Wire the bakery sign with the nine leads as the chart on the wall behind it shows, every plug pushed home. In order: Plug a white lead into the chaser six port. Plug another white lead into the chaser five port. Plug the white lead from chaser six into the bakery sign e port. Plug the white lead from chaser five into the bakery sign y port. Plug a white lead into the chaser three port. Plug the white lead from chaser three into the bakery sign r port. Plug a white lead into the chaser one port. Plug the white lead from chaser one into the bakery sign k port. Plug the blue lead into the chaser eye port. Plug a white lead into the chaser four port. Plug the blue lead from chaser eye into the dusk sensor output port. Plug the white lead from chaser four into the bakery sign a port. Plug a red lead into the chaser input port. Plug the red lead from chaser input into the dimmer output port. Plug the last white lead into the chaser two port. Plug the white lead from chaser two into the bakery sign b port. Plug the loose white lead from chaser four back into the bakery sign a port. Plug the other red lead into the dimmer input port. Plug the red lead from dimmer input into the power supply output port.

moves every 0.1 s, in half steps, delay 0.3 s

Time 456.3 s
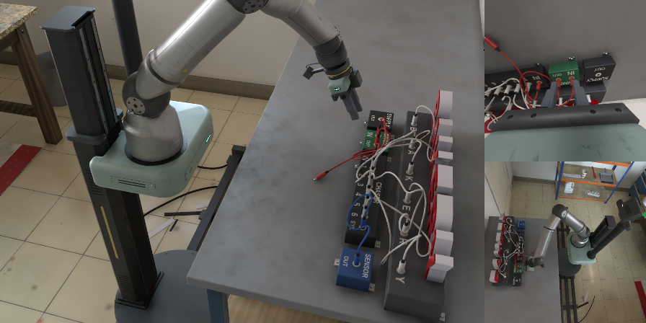C540 R572707543541590484536501593030e498598500

R478502467506480529500
R476502467504480530500
R476502467503480530500
R476502467502478529500
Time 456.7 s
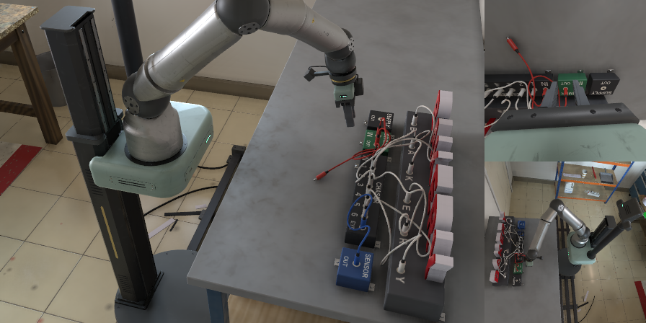C540 R567708536520598496519500598030e498603486

R474506466500478529500
R473512464498480530500
R474520462498480530500e521542479
R473528458498480530500
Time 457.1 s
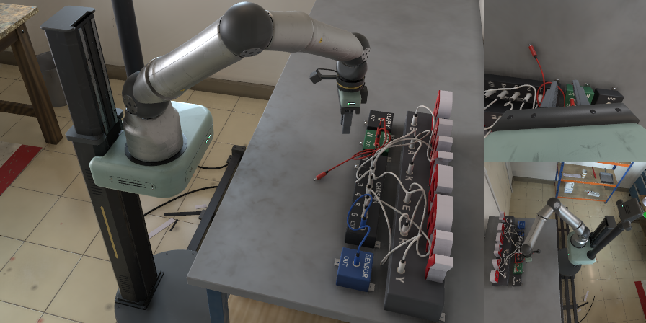C540 R561708529498600500503500600030e499610477

R473534456496480530500
R473540456494480529500
R476538461494484523500
R483530470494488516500
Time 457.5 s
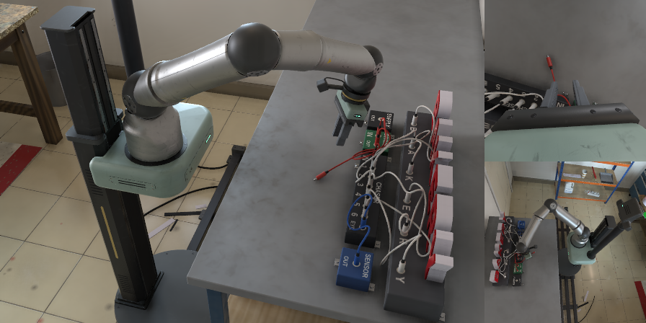C540 R555712520476597497487500599030e503618472

R490518480497492511500
R495508491
R497504497499498502500
hold
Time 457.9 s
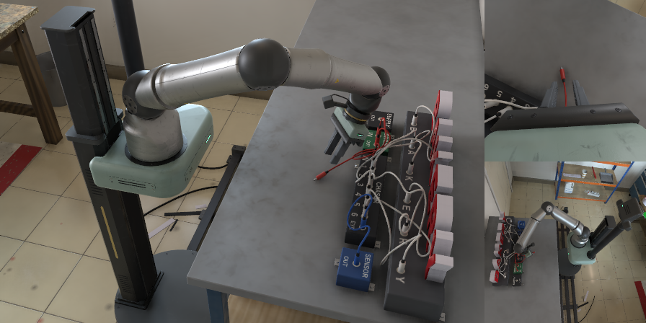C540 R550720511460591490475500597030e508625472

hold
hold
R493510498501496496491e495502489
R486522496502492491500
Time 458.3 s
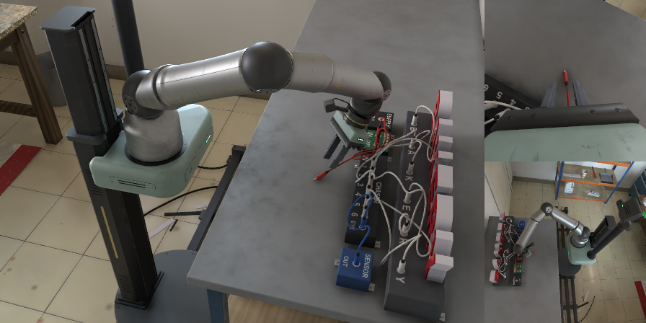C540 R550721510458590488473500596030e508626472

R482530495504490491500
R480534497504490491500
R486532496502492493500
R493526496
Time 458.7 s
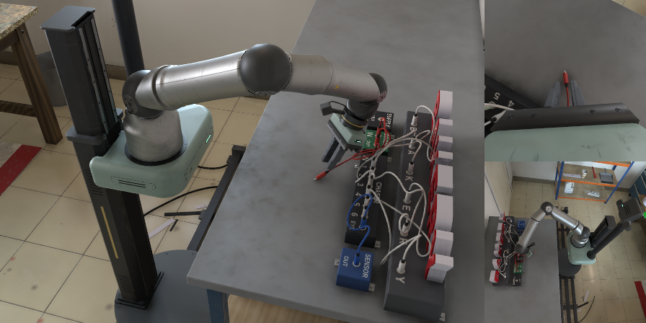C540 R548723510461591487470500595021e507626470

R496516499
R498508501
hold
hold
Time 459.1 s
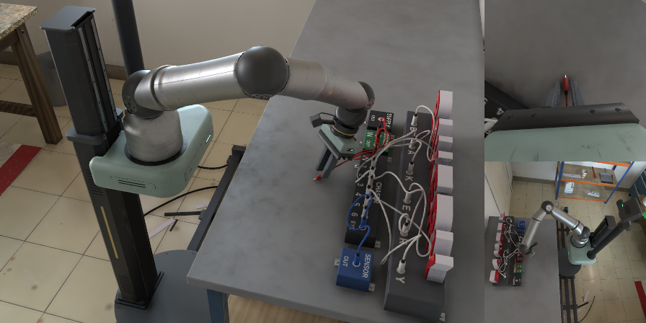C540 R545730509466593487465500594021e506627468

R500500500500500500479
hold
hold
hold
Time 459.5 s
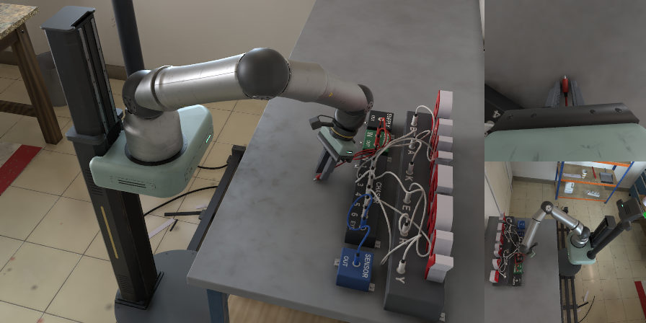C540 R545731509466593487465500594021e507627468

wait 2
R504480501501502498500
R509458502502506493500e479476492
R512434507505512488500e468462490
R520422511505516482500e457448494
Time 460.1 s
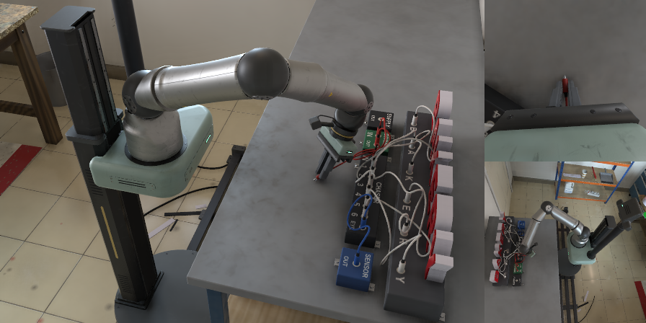C540 R545731509466593487465500594011e507627468

R525424514506520477500
R527434515507522475500
R529442515505522474500
R529444513505522474500
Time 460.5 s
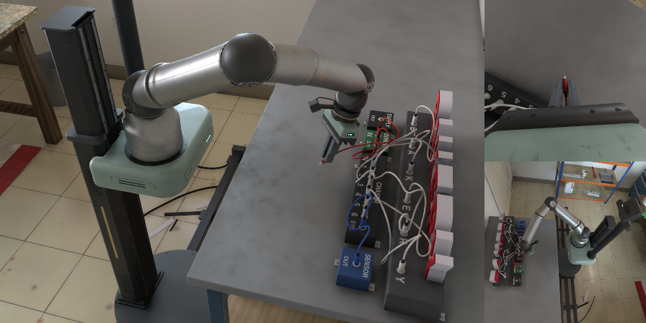C540 R548716511476597493474501597011e500619467

R529444513502522472500e460458507
R529444513502522472500
R530444516501522473500
R532446518500524473500
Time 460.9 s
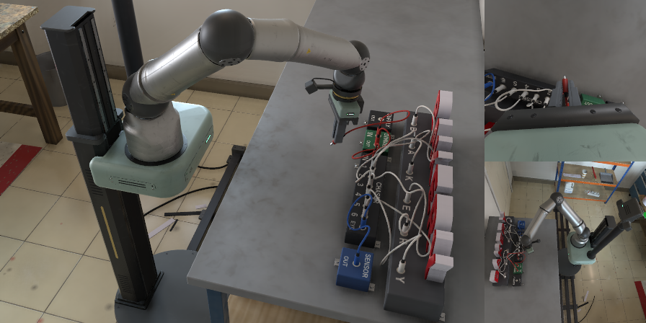C540 R554705513493600499489500599011e490608468

R532452526498524471500
R533458536496522472500
R535464548494522473500e494466558
R537470556494522473500
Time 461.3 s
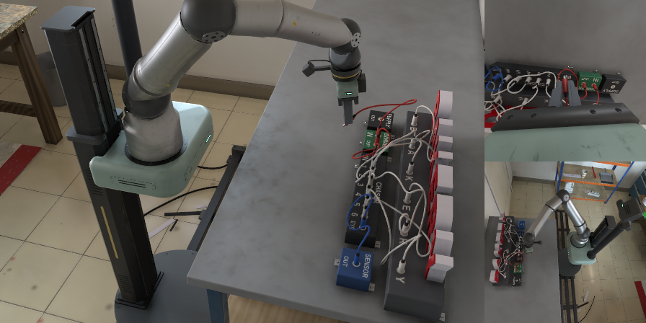C540 R562691517516599499510500600011e483598473

R538472560494522473500
R537472562492522473500
R537474562490524474500
R539476564490524474500e533504565
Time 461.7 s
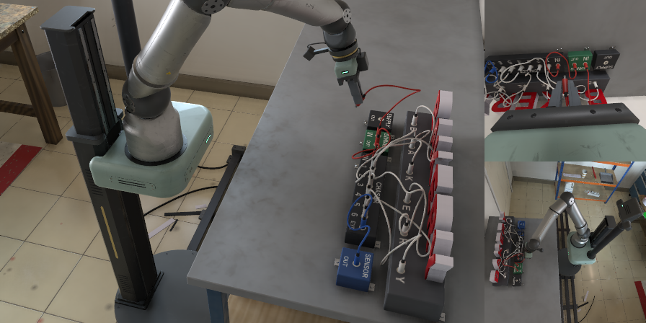C540 R569684528535593490526500596011e481591486

R547486568488522474500e549520563
R551502571487522477500e565534567
R555520574488518481500e574548568
R552538566491514484500e573558566
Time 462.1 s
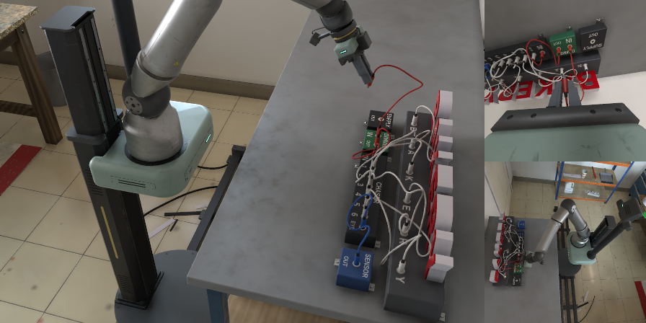C540 R578678542550583476543500590011e486589502

R542554550495510489500e561558553
R529562535496506493500e549552540
R518564520496502495500e539544528
R512564511
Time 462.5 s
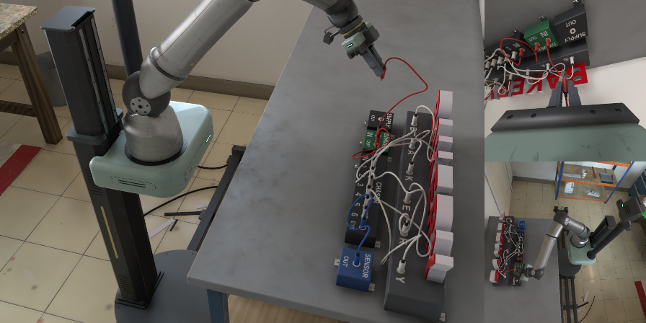C540 R590684557557574463554500584011e501599516

R506564505
R504566501500500500500
R502568499
R502564499
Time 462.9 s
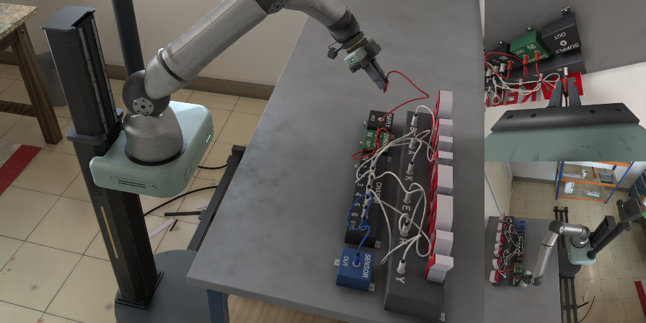C540 R593698562558571461556500583011e510609523

R500554500
R500542500e518526503
R500524500
R502512499
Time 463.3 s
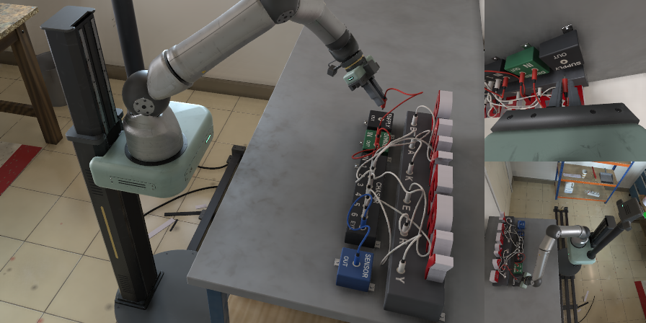C540 R594712562558571460556500583011e515616526

R500504500
hold
hold
hold
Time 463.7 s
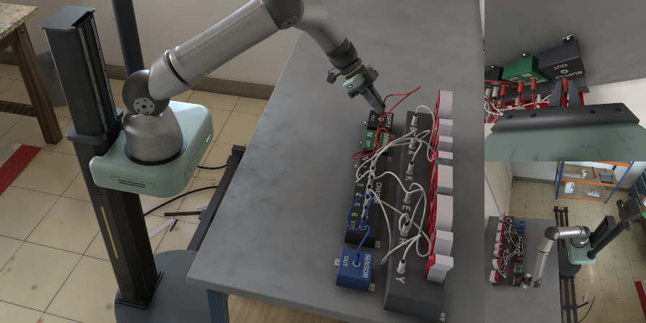C540 R594717562558571461556500583011e518620527

R500506500499500498500
R500510500
R499514502498500499500
R498516501
R500516500
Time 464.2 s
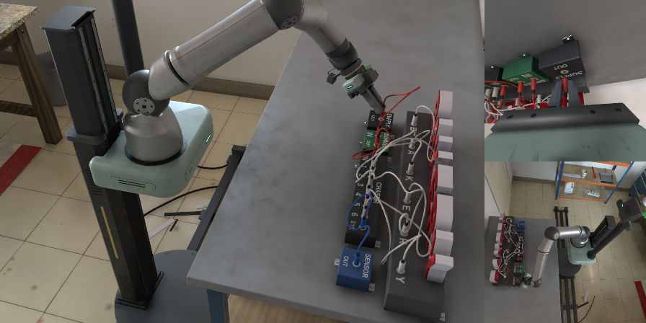C540 R594717561558571461556500583011e518620527

R500518500
R500520500
R500522500
hold
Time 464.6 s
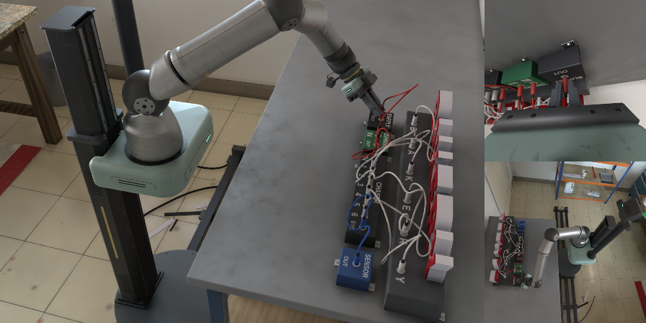C540 R594720562559570460556500583011e519622528

hold
R500506500
R499500498
R499498498
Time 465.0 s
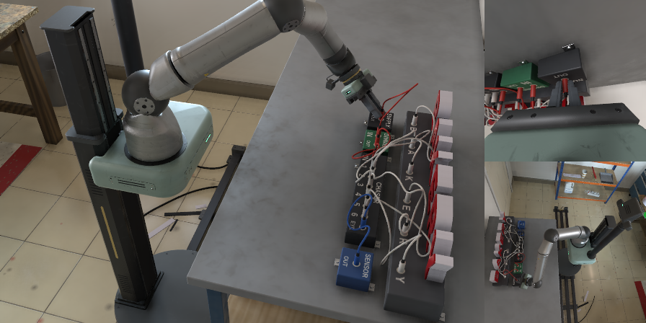C540 R594721562560569459556500583011e519623529

hold
hold
R500498500500502500514
R500498500500502500512
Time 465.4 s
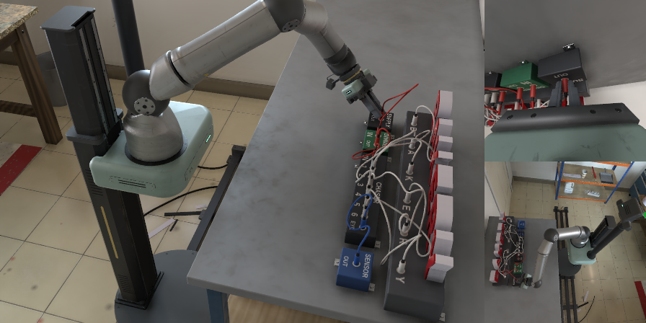C540 R594721562559570460556500583011e519622528

hold
hold
R495490504
R488474508
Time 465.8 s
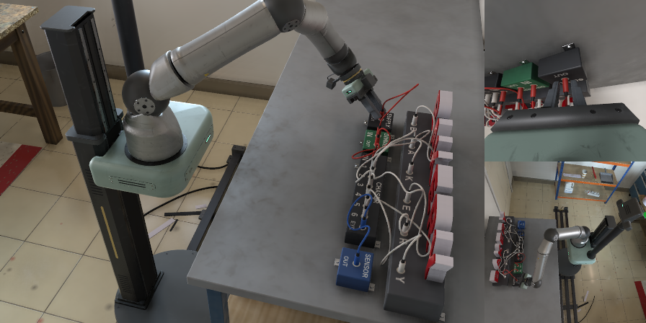C540 R594721562559570460557500582023e519622528

R476456517
R460444526e475460499
R442440531501496502527
R426450525502494506500
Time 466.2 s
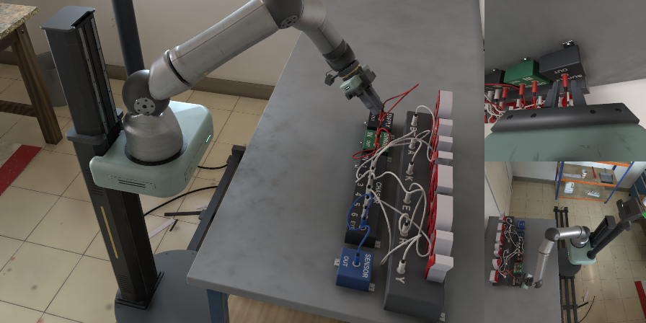C540 R592717563559570460557500582023e518620528

R416458520504490505500
R411466515504488505500
R412462511500490500500e452450491
R423454514493494491500
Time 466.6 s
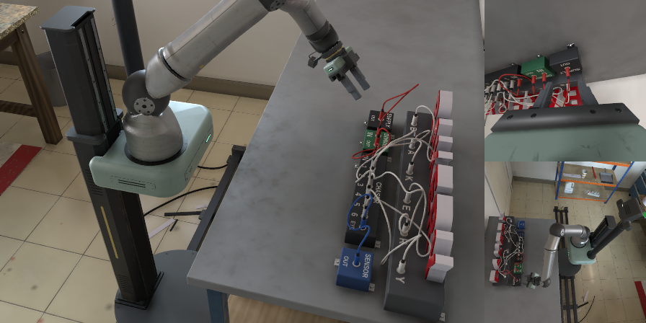C540 R578705569559572463554500584050e510609528

R439454513492496486500
R456462513492498486500
R474476505495500491500
R490492503
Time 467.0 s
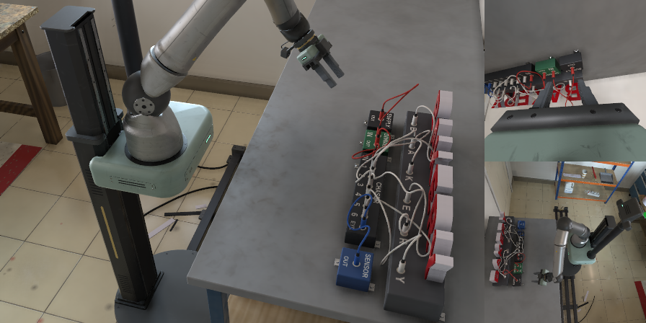C540 R560696572564569466547500588050e499598527

hold
hold
hold
hold
